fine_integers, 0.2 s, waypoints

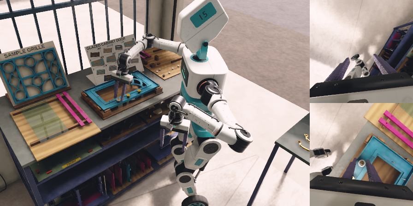R 530 -87 92, 17 19 -97, 88 -48 6, 39. L 260 419 169, 0 0 -100, 94 -35 0, 95. Base. Camera 465 1294 1123, -10 -78 -61, -100 9 4
53017,-8673,9247,-26122,-15640,-3811,3870,25996,41906,16940,-25784,-17914,5,9479,0,0,0

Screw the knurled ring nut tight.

52620,-8635,9449,-18945,-23277,-2054,3870,26015,41916,16967,-25869,-17813,10,9479,0,1,-7
